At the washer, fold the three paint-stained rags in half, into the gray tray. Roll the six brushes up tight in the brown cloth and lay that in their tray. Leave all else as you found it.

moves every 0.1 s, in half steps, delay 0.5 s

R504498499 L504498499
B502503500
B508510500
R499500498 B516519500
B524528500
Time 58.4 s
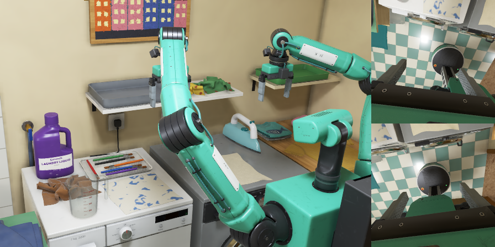C522 R588629640500600500587500549110e675604629 L494625596500600500587500550110e505612513

B531537500
B536543499
B540548499
B542550500
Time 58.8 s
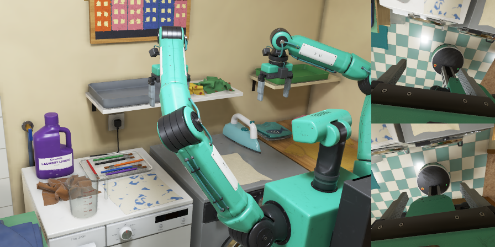C522 R586629640499600500587501549110e673604630 L492624597500600500587500550110e503612514

B542550500
B540548500
B537545500
B533540500
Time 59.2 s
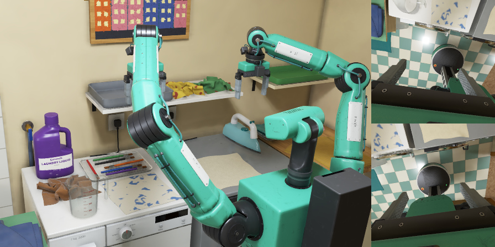C522 R564629644500600500587500549110e654604633 L470625601500600499587500550110e484612518

B527533499
B520524499
B512514500
hold
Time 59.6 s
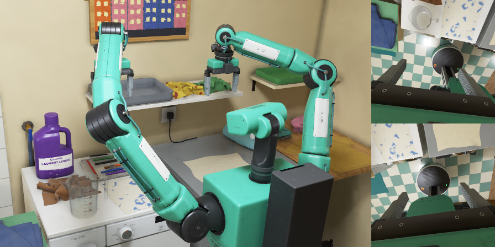C522 R536629649500600500587500549110e627604638 L442625606501600500587500550110e457612522

hold
hold
hold
hold
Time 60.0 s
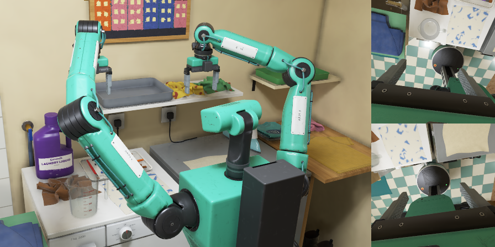C522 R520629652500600500587500549110e610604641 L426625609501600500587500550110e439612526

hold
hold
hold
hold
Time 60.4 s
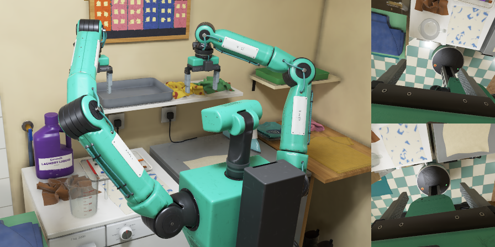C522 R521629651499600500587500549110e608604641 L427624609500600500587500550110e437612526

hold
hold
R502496499 L502496499
R504488499e498492501 L504488499e499490504
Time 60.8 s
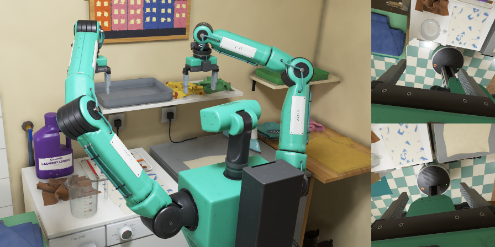C522 R520629652500600500587500549110e607604641 L426625609500600500587500550110e437612526

R504480499e499480503 L504478499e499480503
R503472497e499472503 L504470499e499470503
R503464497e499464503 L503464497e499464503
R504456499e496460501 L504456499e499458504
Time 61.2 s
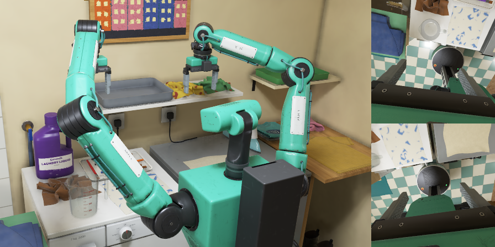C522 R520629652500600500587500549110e608604641 L426625609500600500587500550110e437612526

R504448499e494458502 L504448499e502456506
R504448499e494458502 L504446499e502456508
R502452499e494458502 L504450499e502456506
R502456499e496458501 L504456499e499458504
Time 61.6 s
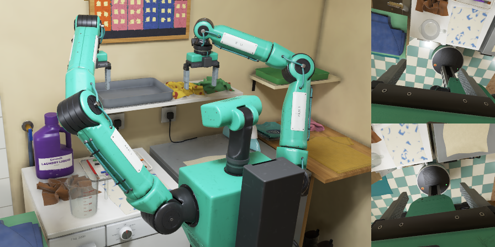C522 R520624652500600500587500549110e607600641 L426620609500600500587500550110e437608526

R504456499e499460503 L502456499e499458503
R504456499e499458503 L501456497e499458504
R504456499e497458503 L504454499e499458504
R504458499e499458503 L504456499e499458503
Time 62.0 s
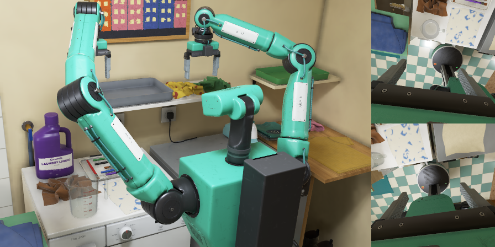C522 R520614652500600500587500549110e607591641 L426609609500600500587500550110e437599527

R504456499e499458503 L504456499e499456503
R504454499e496458501 L504454499e501456504
R504456499e496458501 L504456499e501458504
R504460499e499460503 L503458497e499460503
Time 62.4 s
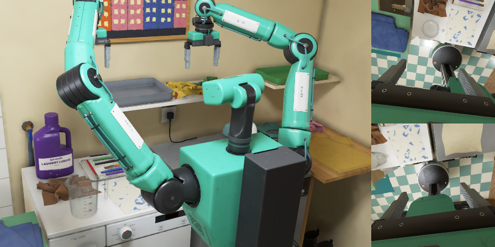C522 R520604652500600500587500549110e607582641 L426600609500600499587500550110e437590527

R504460499e499460503 L503460497e497460503
R504456499e497460503 L504456499e499458504
R503458497e497460503 L504458499e499458504
R504458499e496460501 L504456499e499458504
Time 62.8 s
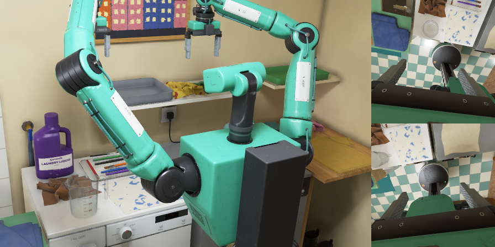C522 R520595652500600500587500549110e607573641 L426591609500600500587500550110e438580527

R504460499e498460501 L504458499e499460504
R504458499e497460503 L504458499e499460504
R504458499e497460503 L504458499e499460504
R504458499e497460503 L504458499e499458504
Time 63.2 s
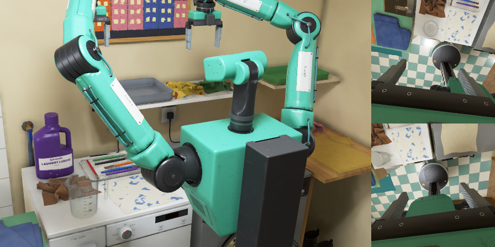C522 R520586652500600500587500549110e607564641 L426582609500600500587500550110e437572527

R503458497e496460501 L504458499e499458504
R504458499e497460503 L504456499e499458504
R504458499e497458503 L504456499e499458504
R504458499e497458503 L504456499e499458503
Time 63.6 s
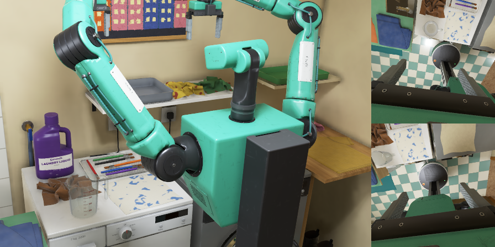C522 R520578652500600500587500549110e607555641 L426573609500600500587500550110e437563527

R504458499e498458501 L503458497e499458503
R504462499e499460503 L503462497e496460501
R503470497e501462504 L504470499e496464499
R503480497e499474504 L504480499e496474501
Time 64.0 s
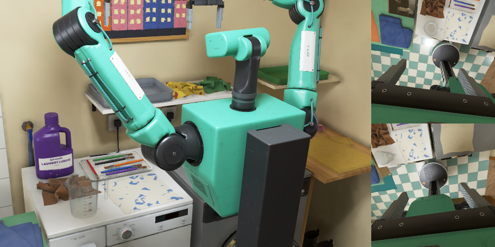C522 R520569652500600500587500549110e607547641 L426564609500600500587500550110e438554527

R504490499e499488503 L504488499
L504494499
hold
hold
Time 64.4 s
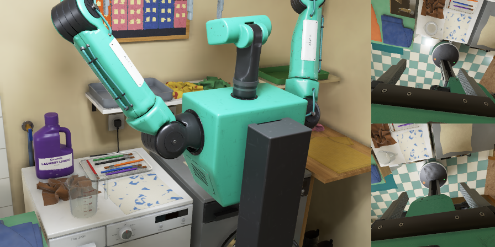C522 R520561652500600500587500549110e607537641 L426556609500600500587500550110e437545526

hold
hold
hold
L503498497504496499500
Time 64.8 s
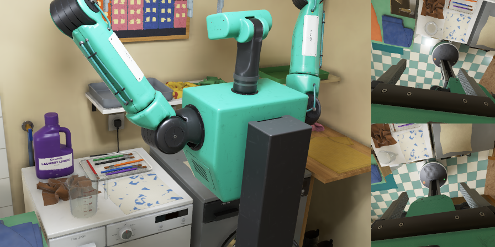C522 R520559652500600500587500549110e608534641 L426555609500600500587500550110e437542526

L502498493507494496500
L501498489510490493500
L501498489513488489500
L502498487517484486500e492512469
L504498486518480484500
L505496484521478481500
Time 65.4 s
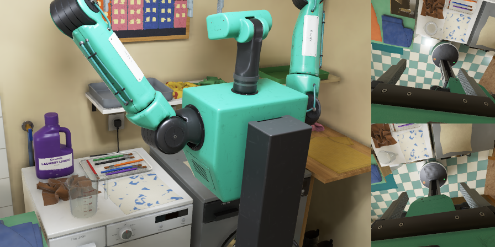C522 R520559652500600500587500549110e608534641 L426555609501600500586499551110e437542525

L505494484524476476500
L505492482526474471500e483532447
L507490483526472464500e484536444
L511486482526470458500e479544442
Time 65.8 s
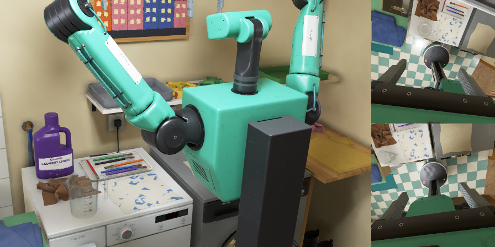C522 R520559652500600500587500549110e608534641 L425555607508599510581488558110e435544519

L513482481526468452500e475552441
L515478481527468445500e475560441
L517474480525472440500e473568443
L518466477522474432500e470576447
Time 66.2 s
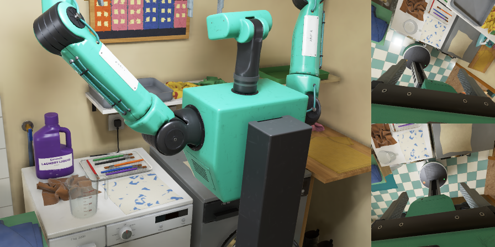C522 R520559652500600500587500549110e608534641 L425554604521593529565464567110e431550509

L517460476520478424500e468582452
L515456474517482417500e466590459
L514452470513488410500e464598467
L512448467507498403500e464602478
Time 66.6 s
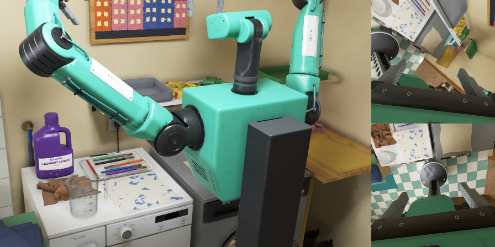C522 R520559652500600500587500549110e608534641 L427551600541574553530434568110e427561495

L508446466501508399500e462604491
L504446467496518396500e459608505
L500446468494528395500e458610520
L493448471489538394500e459610530
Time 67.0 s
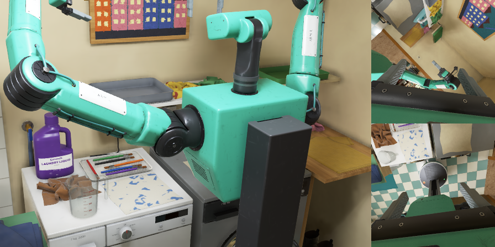C522 R520559652500600500587500549110e608534641 L430543595561535571477422558110e420579484

L484452478485548395500e461602548
L472456492484554398500e458596564
L454460515482554399500e460590578
L442468542480548404500e464574591
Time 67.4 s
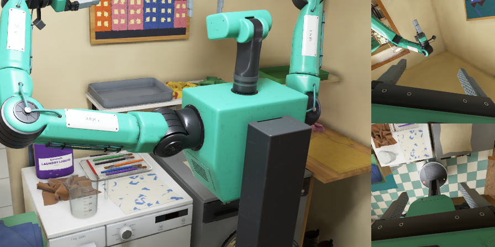C522 R520559652500600500587500549110e608534641 L430532588570484569432457559110e412601482

L437482566478538412500e469560594
L438498589473528423500
L446514608466522433500
L461530622458518442500
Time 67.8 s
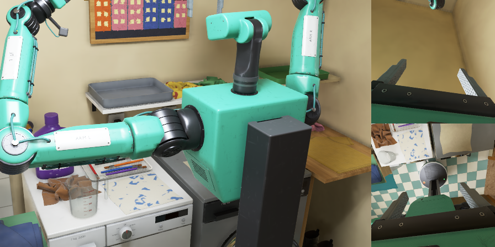C522 R520559652500600500587500549110e608534641 L426522584558437552445517582110e404622491

L485544631452516450500e488512588
L512558637447518460500e491506591
L543572642440522469500e494498592
L569590642434522477500e498490591
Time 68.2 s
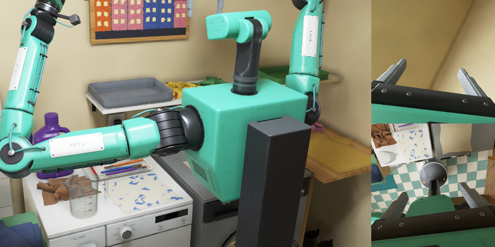C522 R520559652500600500587500549110e608534641 L412519597524418552495552585110e397636510

L593614640428522485500e501484588
L611644635420524494500e504474577
L611676622416522502500e506472563
L591694601420516507500e507472548
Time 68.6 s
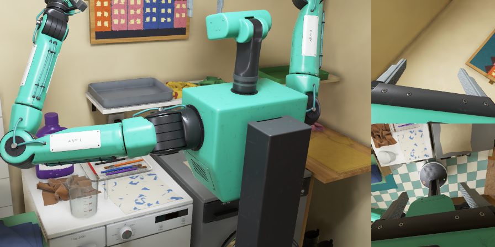C522 R520559652500600500587500549110e608534641 L407528625504434575530573562110e395638530

L566700575425508509500e505480536
L546696550432504509500e504484526
L531692530436502510500e501490516
Re495500504 L523680514440502511500e503486516
